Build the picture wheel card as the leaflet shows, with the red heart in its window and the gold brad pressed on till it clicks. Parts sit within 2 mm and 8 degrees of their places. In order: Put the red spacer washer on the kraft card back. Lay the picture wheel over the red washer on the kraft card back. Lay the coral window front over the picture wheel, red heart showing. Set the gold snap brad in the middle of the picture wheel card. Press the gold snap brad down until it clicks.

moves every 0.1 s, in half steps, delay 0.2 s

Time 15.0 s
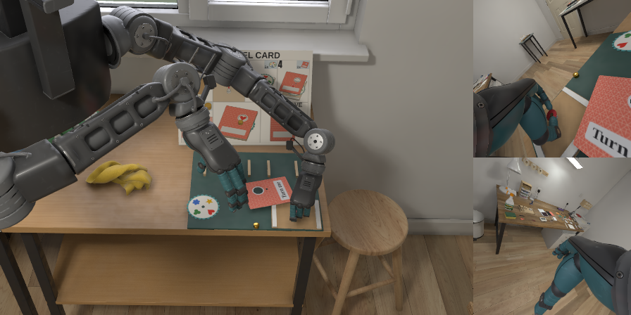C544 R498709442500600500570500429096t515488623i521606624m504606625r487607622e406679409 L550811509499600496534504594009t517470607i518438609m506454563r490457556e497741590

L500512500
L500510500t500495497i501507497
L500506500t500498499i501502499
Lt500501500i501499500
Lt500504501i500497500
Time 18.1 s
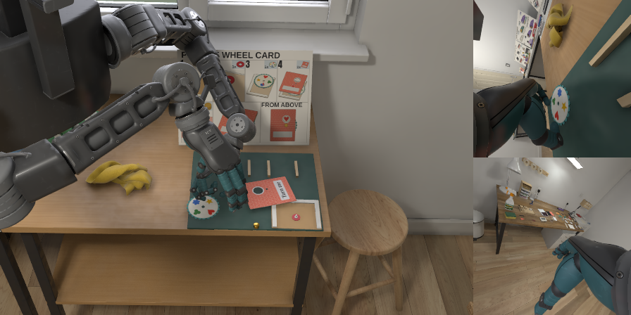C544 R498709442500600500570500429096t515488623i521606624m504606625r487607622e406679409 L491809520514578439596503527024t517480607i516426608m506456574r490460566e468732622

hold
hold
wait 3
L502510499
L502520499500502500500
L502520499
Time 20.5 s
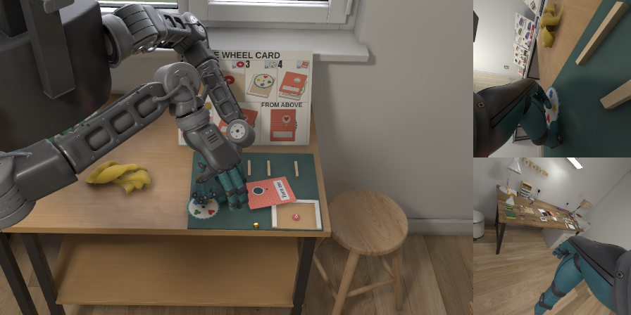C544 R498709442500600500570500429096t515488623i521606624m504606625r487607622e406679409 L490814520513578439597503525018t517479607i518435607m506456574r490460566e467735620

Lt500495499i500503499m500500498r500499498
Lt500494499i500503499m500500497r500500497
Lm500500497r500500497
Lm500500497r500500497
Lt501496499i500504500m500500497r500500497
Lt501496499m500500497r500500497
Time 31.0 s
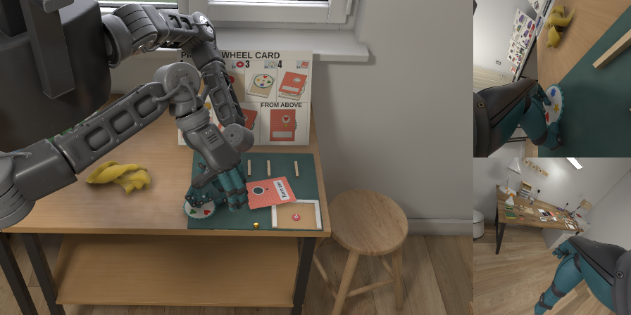C544 R498709442500600500570500429096t515488623i521606624m504606625r487607622e406679409 L488815518511587452597501526025t516481606i516426607m506456574r490460566e474733618

hold
Lt500496500i500504501
hold
Lt500501500
Lt500501500i500505500
hold
Li501505500
Li500502500
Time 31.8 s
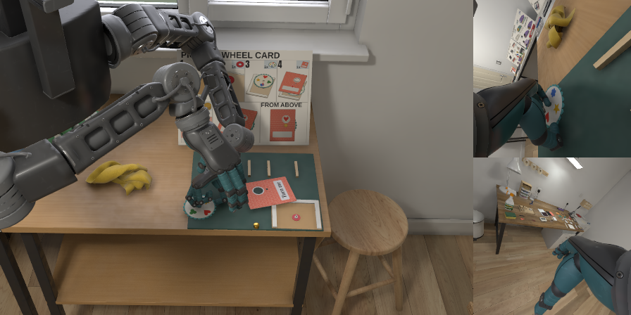C544 R498709442500600500570500429096t515488623i521606624m504606625r487607622e406679409 L487815518511587452597502526024t516482607i517429607m506456574r490460566e474733618

Lt500497500r500500499
Lt501495499i501504499m500500497r500500497
hold
L500506500t501495499i501506499m500500497r500500497
Lm500500497r500500497
Lm500500497
Lm500500497r500500497
Lm500500497
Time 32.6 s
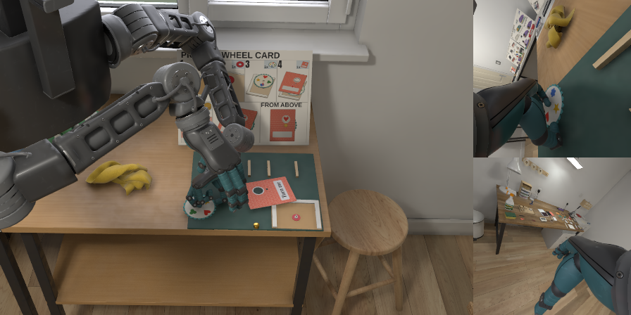C544 R498709442500600500570500429096t515488623i521606624m504606625r487607622e406679409 L488815518512587452597501526023t516480607i517429608m506456570r490460561e474733618

Lm501500497r500499497e517488499
Le540468497
Lm500500497r500499498e553458491
Le552456490
Lm500499498r500499499e549458487
Le543462484
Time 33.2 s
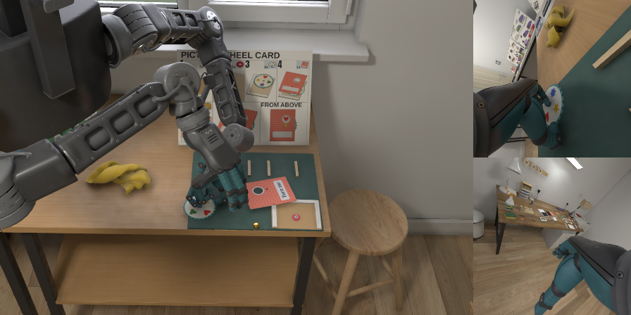C544 R498709442500600500570500429096t515488623i521606624m504606625r487607622e406679409 L488815518512587453597501526023t516480607i517429608m507456565r490459557e481727617

L500506500e537468485
Le533472485
Lr500499499e529474486
Le521480489
L501506502e519484488
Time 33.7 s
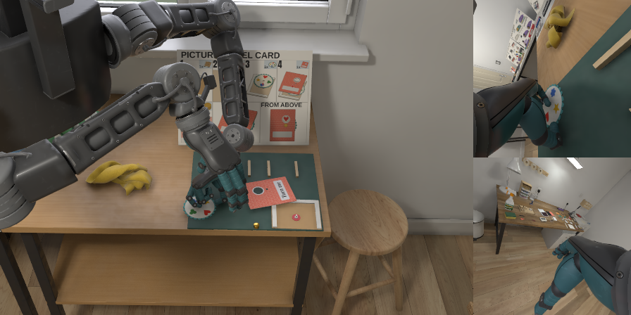C544 R498709442500600500570500429096t515488623i521606624m504606625r487607622e406679409 L487815518512587453597501526023t516480607i517429608m507455563r490458557e494715612

Le515488489
Le513490490
Le514490488
hold
Le508496493
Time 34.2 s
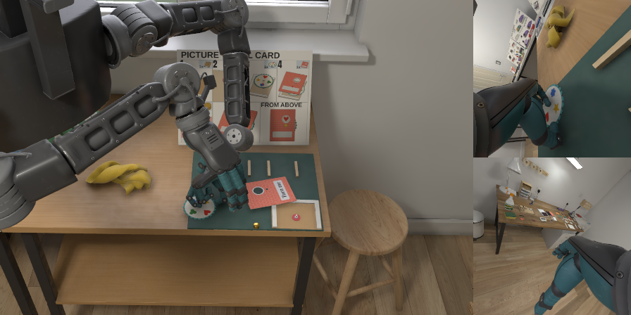C544 R498709442500600500570500429096t515488623i521606624m504606625r487607622e406679409 L487815518511587453597501526023t516480607i517429608m507455563r490457556e498712610

hold
Le510492492
hold
Le508496493
L501506502
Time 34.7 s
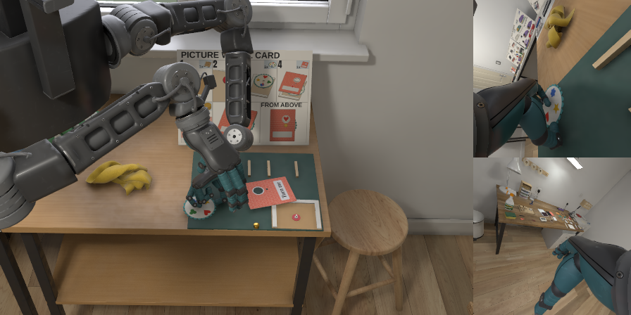C544 R498709442500600500570500429096t515488623i521606624m504606625r487607622e406679409 L487815518511587453597502526023t516480607i517429608m507455563r490457556e500709608

L501506502501498497500e508494493
L500504500501488497500
L497504499500476500500
L495504498500468500500
L492504497500464500500
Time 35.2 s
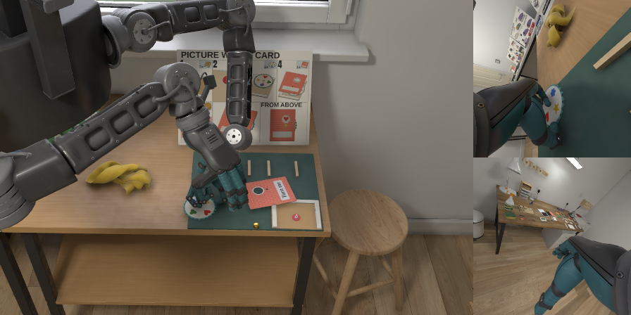C544 R498709442500600500570500429096t515488623i521606624m504606625r487607622e406679409 L487815518514587453596501529023t516480607i517429608m507455563r490457556e502707607

L490504496498462501500
L489504494498460501500
L489504494500462500500
L489504494501462502500
L489504494501462502500
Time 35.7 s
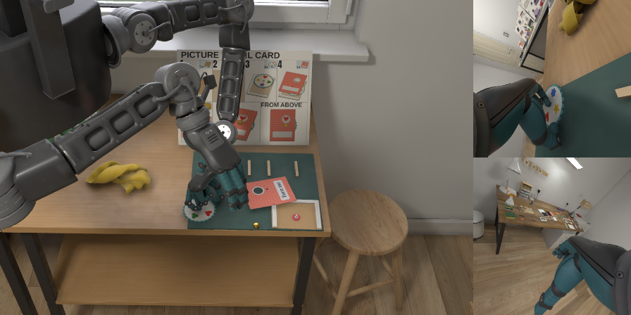C544 R498709442500600500570500429096t515488623i521606624m504606625r487607622e406679409 L487815517527587459582502558023t515480607i517429608m507455563r490457556e501705608

L486504493500462500500
L485502491500462500500e491522504
L485502491498462501500
L485504491498462501500
L489502489500460500500
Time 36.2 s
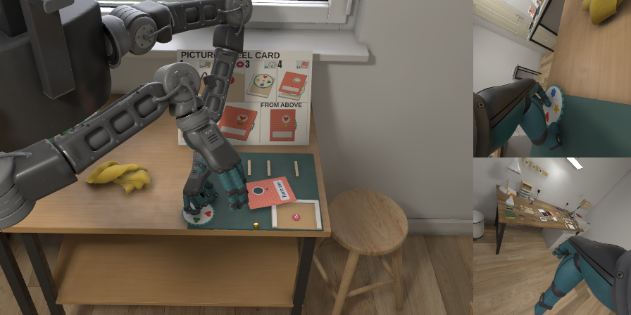C544 R498709442500600500570500429096t515488623i521606624m504606625r487607622e406679409 L485815516538588471558502581023t516480607i517429608m507455563r490457556e500708609

L487502488500460500500
L487502490500462500500
L485502491500462500500
L487502490500462500500
L487502488500462500500
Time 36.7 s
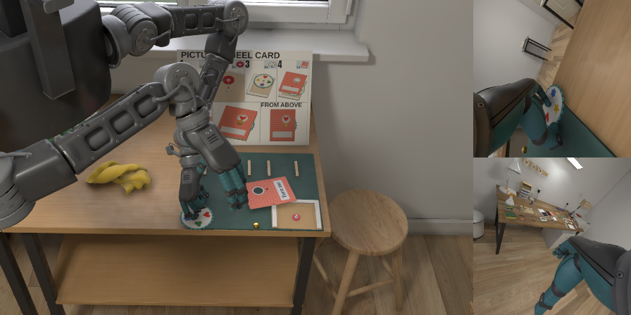C544 R498709442500600500570500429096t515488623i521606624m504606625r487607622e406679409 L482815514545588485527502596023t516480607i517430608m507455563r490457556e497716609

L488502487500462500500
L488502487500462500500
L488502487500462500500
L488502486500462500500
L488502486500462500500
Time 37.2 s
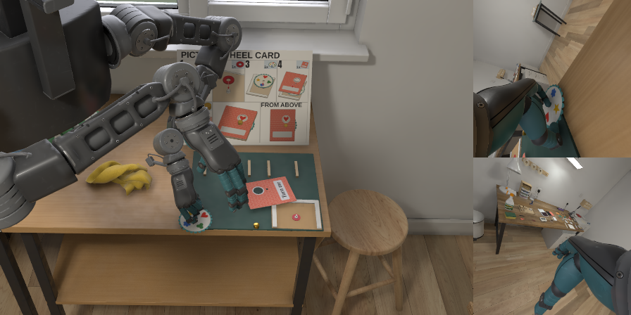C544 R498709442500600500570500429096t515488623i521606624m504606625r487607622e406679409 L480815512547588501493502600023t516480607i517430608m507455563r490457556e493728607

L488502486501462502500
L488502486501462502500
L491502489500468500500
L493502492500478500500
L496502495502488499500
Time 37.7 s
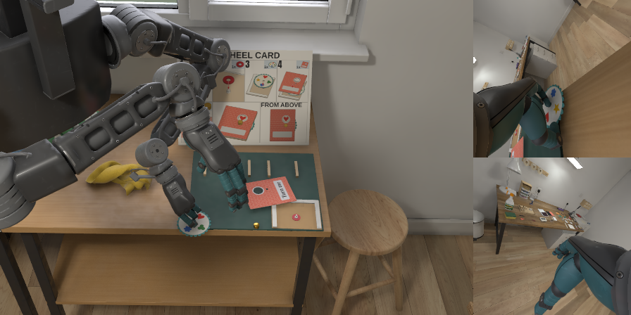C544 R498709442500600500570500429096t515488623i521606624m504606625r487607622e406679409 L477815509542589517460502592023t516480607i517430608m507455563r490457556e485743602

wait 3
Lt500498499i500503499
Lt499500500i500501500
Lt500502500i500498500
Lt499503500i499497500
Lt500502500i500497500
Lt501500500
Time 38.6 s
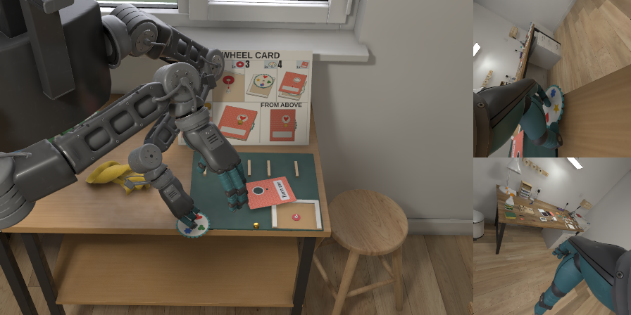C544 R498709442500600500570500429096t515488623i521606624m504606625r487607622e406679409 L476815508540589522451501587023t516480607i517429608m507455563r490457556e481748600

L502488499498500501500t501499500
L501466497t500499500
L505446485487500499500i500498500m500501504r500501503
L506438461469502498500t500499499m500500506r500503506
L506434441452506498500m500500506r500502507
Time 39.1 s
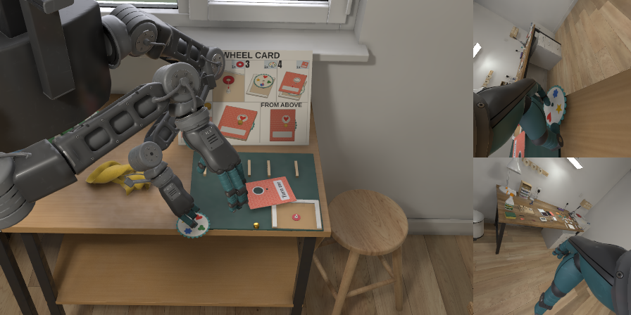C544 R498709442500600500570500429096t515488623i521606624m504606625r487607622e406679409 L476812508540589521451502587026t517482607i517427608m507455563r490457556e482747600

L508430430442506500500i499500500m500500506r500501506
L508434430439506499500i500501500m500501505r500500504
L507444437444506499500r500500503
L503458449456506498500m499500502
L503470464470504499500
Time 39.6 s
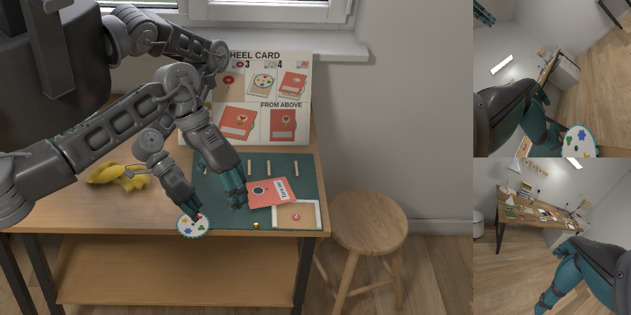C544 R498709442500600500570500429096t515488623i521606624m504606625r487607622e406679409 L478794492541589481454538580025t517481606i516425608m507456572r490459564e485743603

L502482478481502501500m500500501
hold
hold
hold
hold
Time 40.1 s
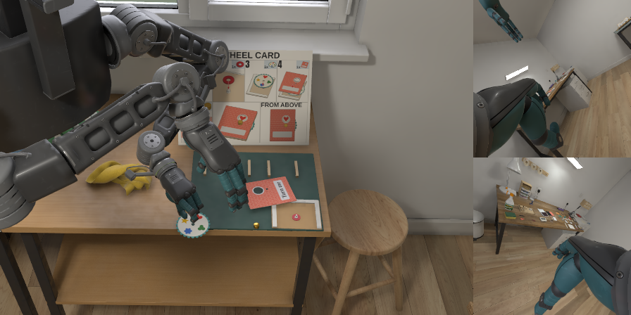C544 R498709442500600500570500429096t515488623i521606624m504606625r487607622e406679409 L478787482540582458456557569025t516481606i517426608m506457574r490459566e485743602

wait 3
L500500500499500498500
L500496496496502500500
L496488491492504501500
L493480483486506502500
L488472477479510502500
L483466475474516504500
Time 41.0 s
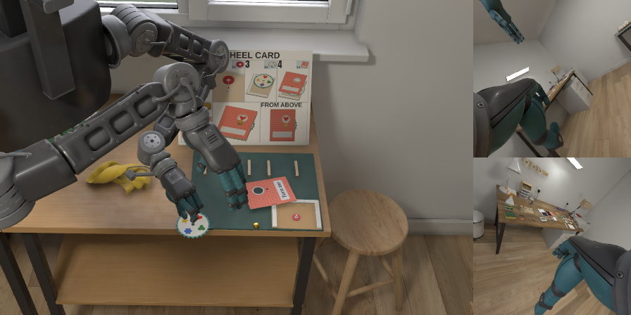C544 R498709442500600500570500429096t515488623i521606624m504606625r487607622e406679409 L478786482539580455457559568025t516481606i517426608m506457574r490459566e485743602

L476458473470520506500e499492507
L469454472468526507500e497494508
L458454472469532508500e499494507
L449456476471536510500e502492506
L441462483476542510500e502490506
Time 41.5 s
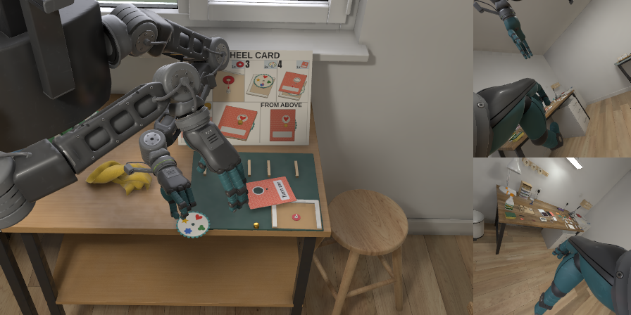C544 R498709442500600500570500429096t515488623i521606624m504606625r487607622e406679409 L471774473525566430465574557025t516481606i517426608m506457574r490459566e485741604

L432472491483546511500e503488507
L427484502489550511500e503490507
L428496508500550511500e503488507
L431516517510550509500e505488507
L438532528520546507500e505486507
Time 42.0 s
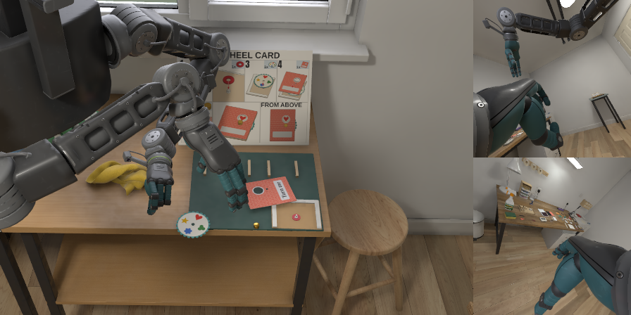C544 R498709442500600500570500429096t515488623i521606624m504606625r487607622e406679409 L452766470488554417481581556025t516481606i517426608m506457574r490459566e486739606

L452550535532540504500e507486506
L467560540542532502500e507486506
L487570542547522498500e507486506
L506576545550512495500e507486506
L525576546552500490500e505486507
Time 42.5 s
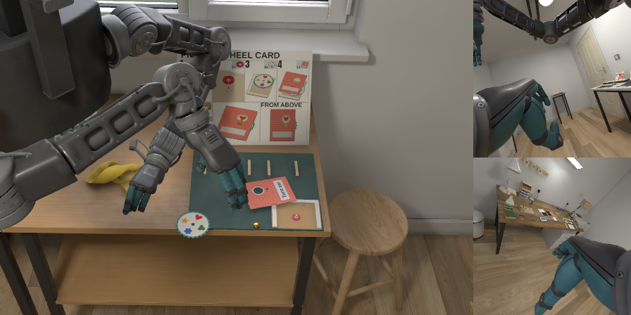C544 R498709442500600500570500429096t515488623i521606624m504606625r487607622e406679409 L438776478461570440499565576025t516481606i517426608m506457574r490459566e486736607

L542572544550490486500e505488507
L556564542547482483500e504488505
L567556537543474483500e502490506
L572546533536470481500e502490506
L575536530528466480500e502492504
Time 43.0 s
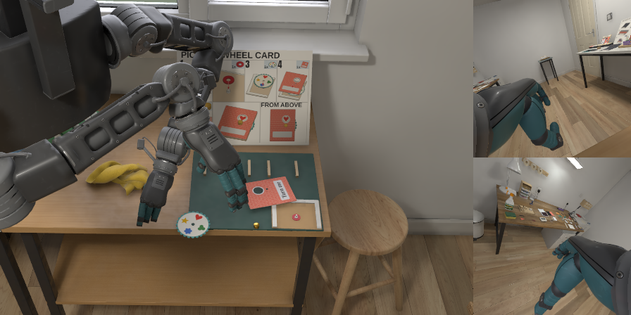C544 R498709442500600500570500429096t515488623i521606624m504606625r487607622e406679409 L446797491469592477501525597025t516481606i517426608m506457574r490459566e488733609

L573524526522466480500e502494504
L570514523518468480500e502494504
L561508518512470482500e501496502
L551504514507474486500e501496502
L541502511506480489500e501498502
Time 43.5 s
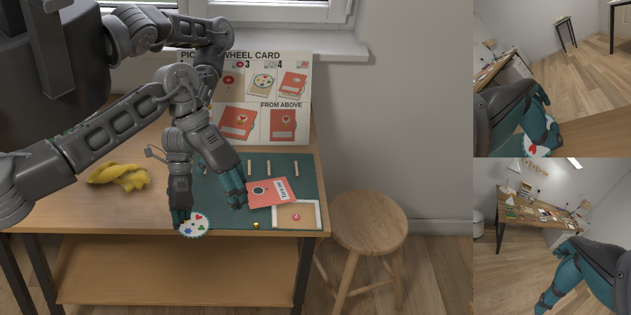C544 R498709442500600500570500429096t515488623i521606624m504606625r487607622e406679409 L467806500489599495474503597025t516481606i517426608m506457574r490459566e488730610

L530500509503486490500e500498500
L517500504501492493500
L507500501501496497500
hold
hold
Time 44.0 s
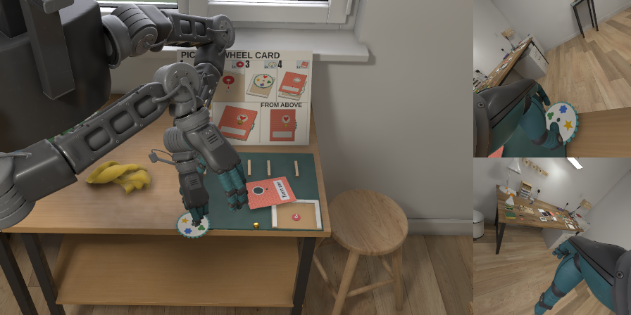C544 R498709442500600500570500429096t515488623i521606624m504606625r487607622e406679409 L477806503499600498458502591025t516481606i517426608m506457574r490459566e489729610

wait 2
Lt500501503i500497504m500500503
Lt501508512i501488514m499497520
Lt502519516i502476516m498476541
Lt500527513i505477511m499453544
Lt500523505i506483503m501442529
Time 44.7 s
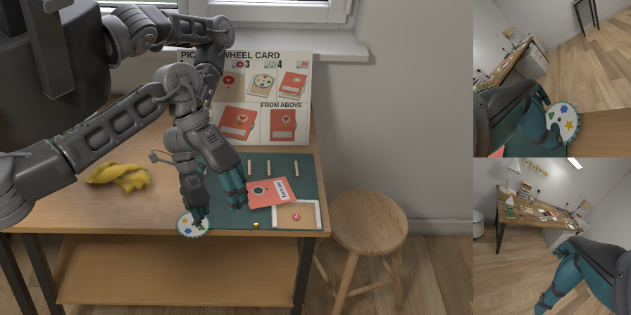C544 R498709442500600500570500429096t515488623i521606624m504606625r487607622e406679409 L477806503499600498458502591029t517483611i517421614m506457580r490459566e489729610

Lt498513500i505493500m502463510
Lt498505499i503497500m501480501
Li501499500
Lt499499500i500501500m500497499
L500510500
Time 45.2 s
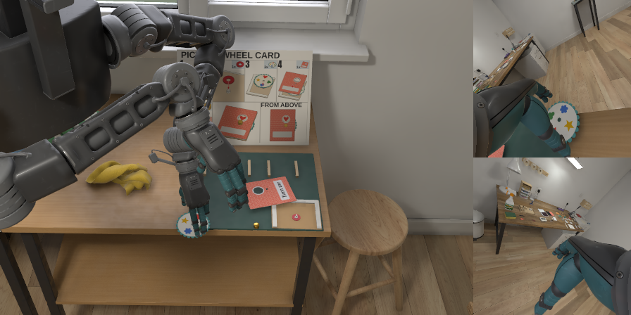C544 R498709442500600500570500429096t515488623i521606624m504606625r487607622e406679409 L477806503499600498458502591096t516512623i524395624m506398626r490459566e489729610

L500520500m500501500
L500524500i500501500
L500524500
L502520499i500502501
L500516500
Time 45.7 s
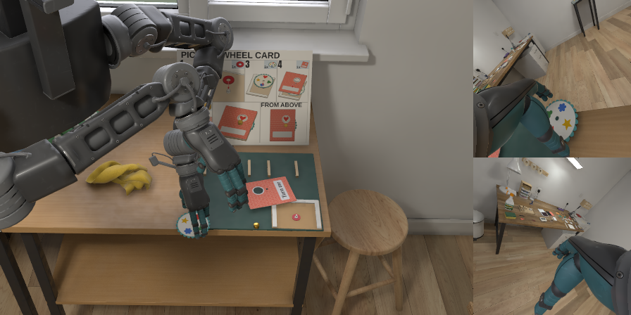C544 R498709442500600500570500429096t515488623i521606624m504606625r487607622e406679409 L477809503499600498458502591096t515511623i524396625m506395625r490459566e487731610

L500510500499500498500
Li500498499
Lt500498501i500498499
Lt500491501i500503500m500505500
Li500507501
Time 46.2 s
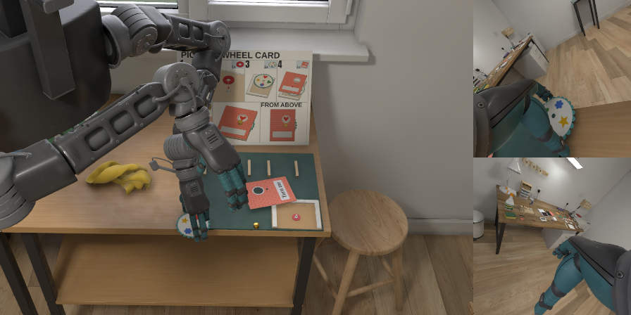C544 R498709442500600500570500429096t515488623i521606624m504606625r487607622e406679409 L477813502500600498458502591096t515511623i524398625m506395625r490459566e486734610

Li500507501m500505500
Lt500498501i500501500m500505500
Lt500494501i500502500m500501500r500500499
Lr500500498
Lr500500497
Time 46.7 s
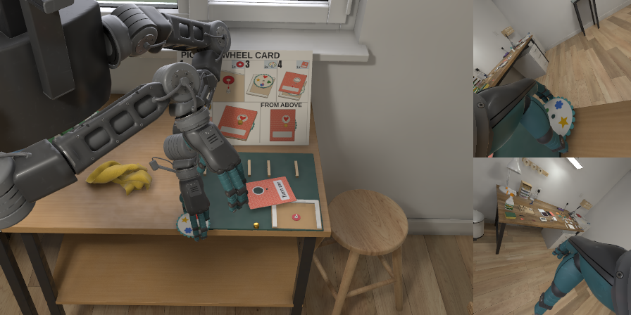C544 R498709442500600500570500429096t515488623i521606624m504606625r487607622e406679409 L477813503500600498458502591091t515506624i524401625m506401625r490459566e486734610

Lr500500497
hold
hold
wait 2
L501484497
L502466499
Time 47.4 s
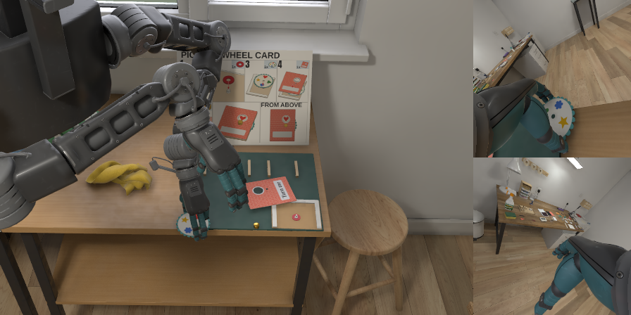C544 R498709442500600500570500429096t515488623i521606624m504606625r487607622e406679409 L477813503500600498458502591090t515506624i524401625m506400625r490459562e486734610

L506456500500502500500
L516458502500506500500
L545470503500520500500
L572482507500532500500
L584492511500536500500i499504501m500502500
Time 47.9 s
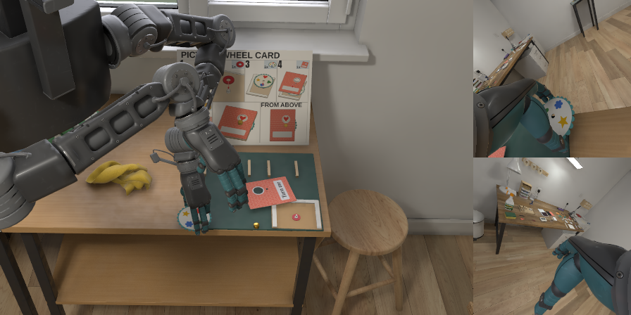C544 R498709442500600500570500429096t515488623i521606624m504606625r487607622e406679409 L479805503500600498460502591090t515505624i524401625m506400625r490459562e490728610

L582498510500534500500
L577500509500534500500
L575500508500532500500
L570500508500528500500
L564500508500526500500
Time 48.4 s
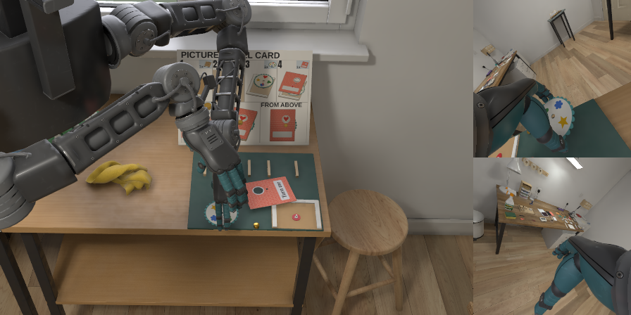C544 R498709442500600500570500429096t515488623i521606624m504606625r487607622e406679409 L498803505500600498489502599090t515505624i523401625m506400625r490459562e500710608

L561500507500528500500
L570502508502532499500
L581500508502536499500
L588500509500540500500
L601500510500546500500
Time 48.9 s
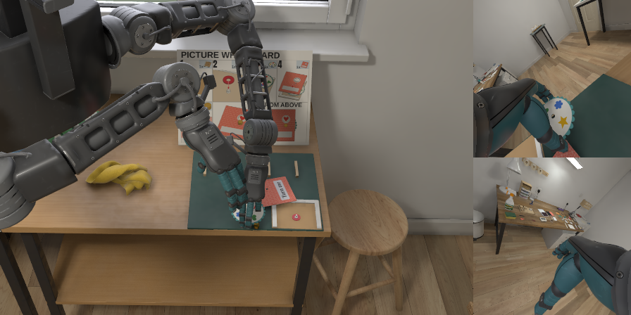C544 R498709442500600500570500429096t515488623i521606624m504606625r487607622e406679409 L517803507500600499516501599090t515505624i523401625m506400625r490459562e502710606

L610502511500550500500
L601504510500546500500
L579512509502536499500e521540429
L546522507504522498500
L523528504501510497500
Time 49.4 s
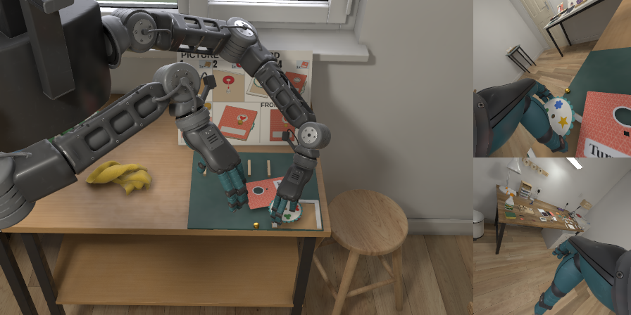C544 R498709442500600500570500429096t515488623i521606624m504606625r487607622e406679409 L543803509499600497554503584090t515505624i523401625m506400625r490459562e505725593

L505520502501504497500
L501508502
hold
hold
hold
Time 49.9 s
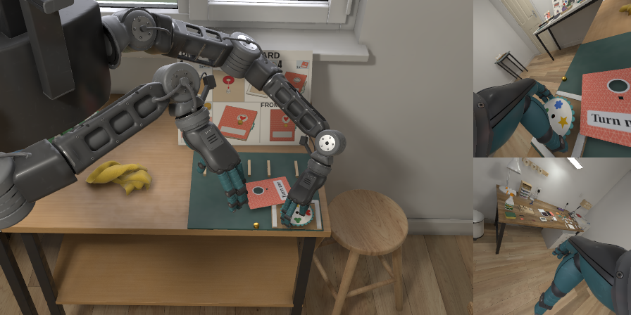C544 R498709442500600500570500429096t515488623i521606624m504606625r487607622e406679409 L550807510500600498563502578090t515505624i523401625m506400625r490459562e507729585

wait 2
L499508498501502502500
L496514495
L496514495
L497510499
L501506502
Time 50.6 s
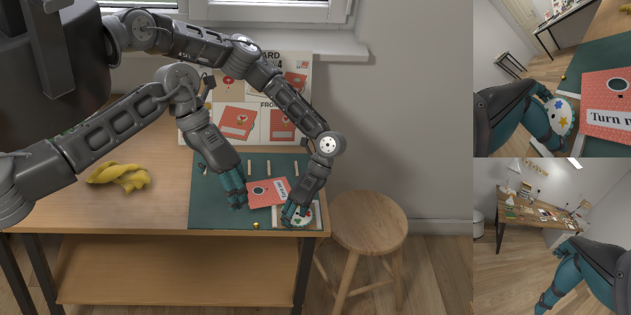C544 R498709442500600500570500429096t515488623i521606624m504606625r487607622e406679409 L550809510499600498563502578090t515505624i523401625m506400625r490459562e507730584

hold
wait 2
Lt500498500i500502500m500501500
Lt499500500i500501500m500501500
Lt500502500i500498500m500498500
Lt500504500i500496500m500495500
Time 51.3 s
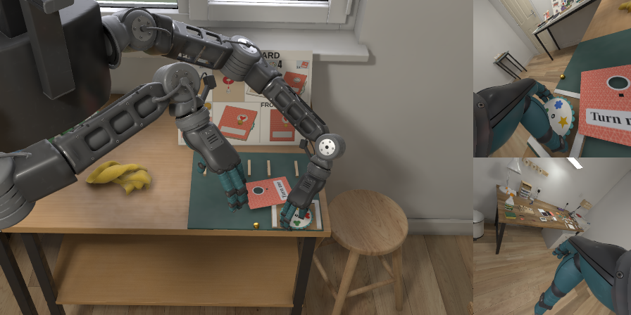C544 R498709442500600500570500429096t515488623i521606624m504606625r487607622e406679409 L549810510500600498563502577090t515505624i523401625m506400625r490459562e507731583

Lt501506499i500494499m500493500r500500501
Lt501504500i500496500m500497500r500500502
Li500499500r500500503
Lt500499500
Lr500500502
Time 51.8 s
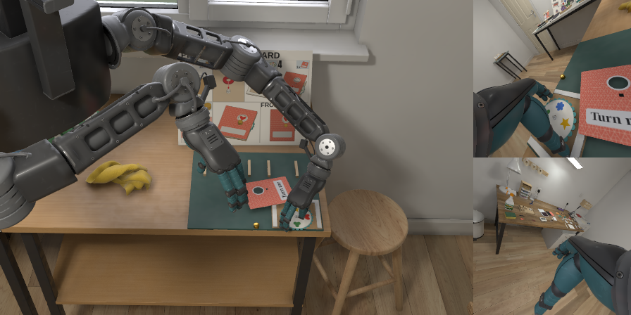C544 R498709442500600500570500429096t515488623i521606624m504606625r487607622e406679409 L549810510500600498563502577096t515512623i524395624m506394625r490459563e507731583

hold
L500492500
L499478498
L500470500
L500470500
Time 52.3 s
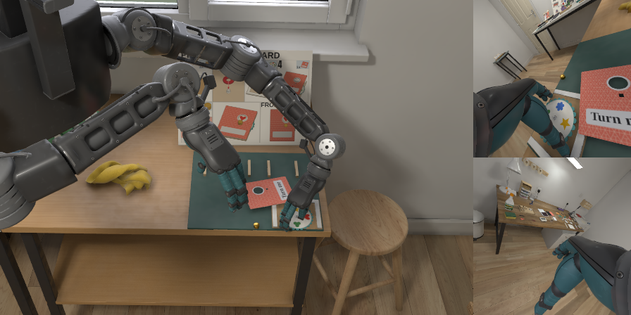C544 R498709442500600500570500429096t515488623i521606624m504606625r487607622e406679409 L549810510500600498563502578096t515511623i523395625m506395625r490459566e507731583

L500480500499500503500
hold
hold
L500500500
hold
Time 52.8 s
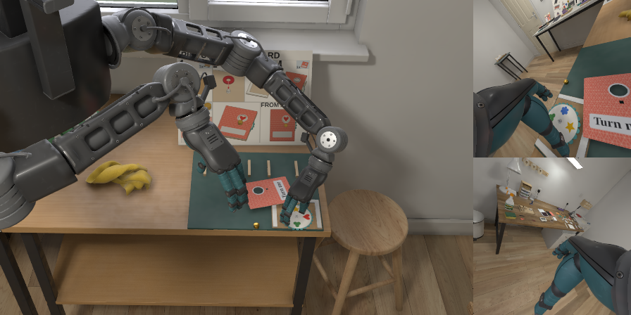C544 R498709442500600500570500429096t515488623i521606624m504606625r487607622e406679409 L549804510499600498563503577096t515511623i523395625m506395625r490459566e507728585

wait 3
Lm500501500
Li498500500m499515500
Lt500501500i495499499m499546484
Li493499499m500554465
Li494499499m501541453
Lt500501500m502517465
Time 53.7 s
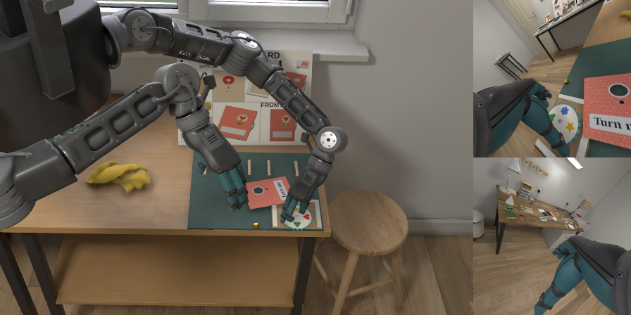C544 R498709442500600500570500429096t515488623i521606624m504606625r487607622e406679409 L549804510499600498563503577084t515511623i520395624m505429618r490459566e507728585

hold
Lm500501495
hold
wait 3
L493492505500504500500t500491501i500516501
L485484511499510498500t500489501i500519497
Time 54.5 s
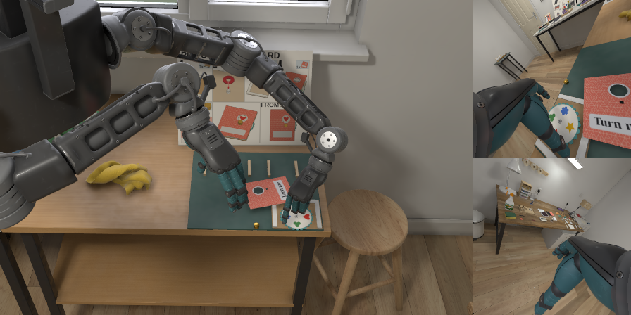C544 R498709442500600500570500429096t515488623i521606624m504606625r487607622e406679409 L549804510499600498563503577072t515512623i515394623m506456575r490459566e507728585

L476488516499514498500t500487501i500516494
L470496521498516501500t500490497i501514484
L466500523498518501500t500489490i501511486
L468500522497518499500t501487483i501510491
L468498522497518499500t501490486i500502498
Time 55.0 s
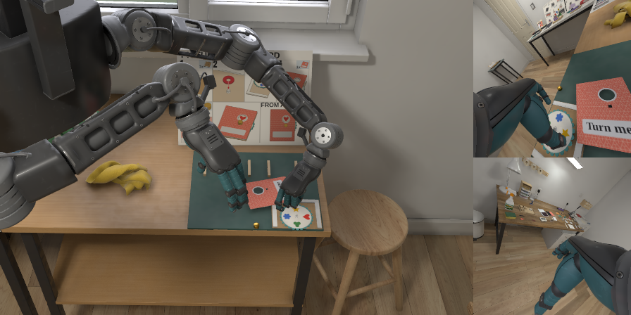C544 R498709442500600500570500429096t515488623i521606624m504606625r487607622e406679409 L544802513499600497571503570042t515496623i516421613m506456575r490459566e507726589

L468500522498518501500t501489491i500504500
L468500522500518500500t499498500i500503499m500500499
L468500522498518501500t500491499i502512496m500500497r500500498
L469500524497518499500t500497499i500502500m500500499r500501500
L469500524497518499500t501490496i501507498m500500499r500500499
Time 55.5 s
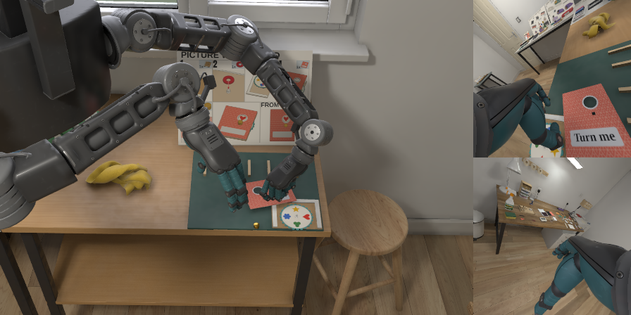C544 R498709442500600500570500429096t515488623i521606624m504606625r487607622e406679409 L535802519500600495582503557024t516481608i517429607m506456574r490459566e505722595

L468500522498518501500t500500499i499495502m500500502r500500501
L468498522498516501500r500500501
L468500522500516500500
L468500522499518498500
L468500522497518499500
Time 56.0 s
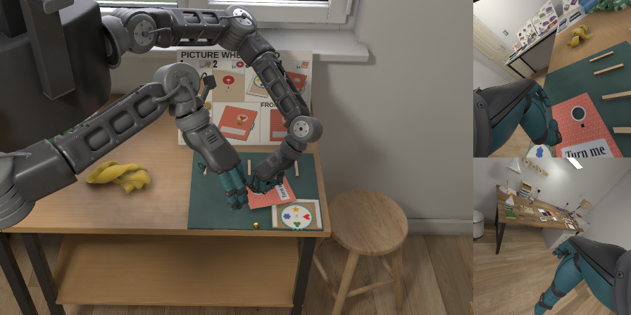C544 R498709442500600500570500429096t515488623i521606624m504606625r487607622e406679409 L527802525500600493590503544018t516476606i517430607m506457574r490460566e504717600

L468502522498518501500
L472508520498516501500t501500500
L475516517498514501500
L482528514500510500500
L490534506500506500500
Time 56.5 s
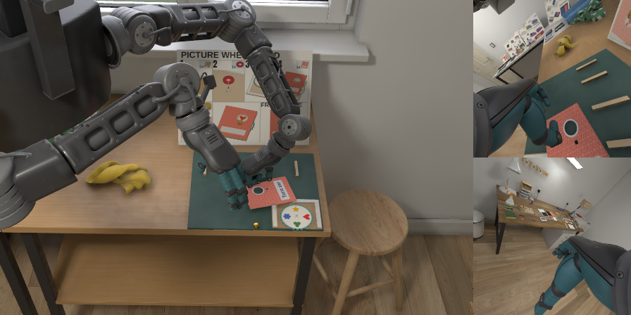C544 R498709442500600500570500429096t515488623i521606624m504606625r487607622e406679409 L518803531499600492596503528019t517477606i517429608m506456574r490460566e503713604

L496534502
L500530500
L500518500
hold
hold
